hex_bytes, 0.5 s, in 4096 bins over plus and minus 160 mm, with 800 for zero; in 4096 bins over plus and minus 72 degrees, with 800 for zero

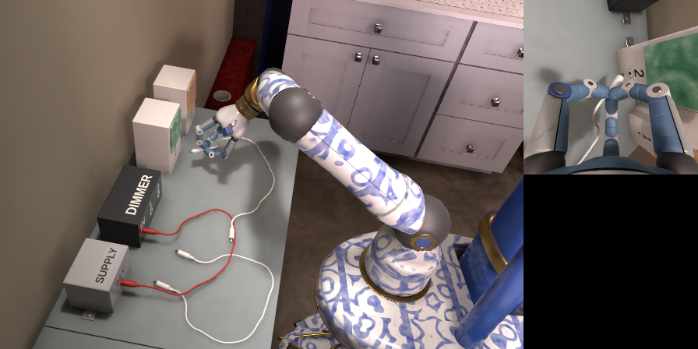R -60 842 939, -63 75 -17, -58 -32 75, 1, tips 0 -10 132, 5 3 129, -8 6 133. Base. Camera 904, 8 70 71, 99 -11 0

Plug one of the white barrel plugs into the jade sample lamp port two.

7A37DE97064E7799DCFFF800800800800800800800800800800800800
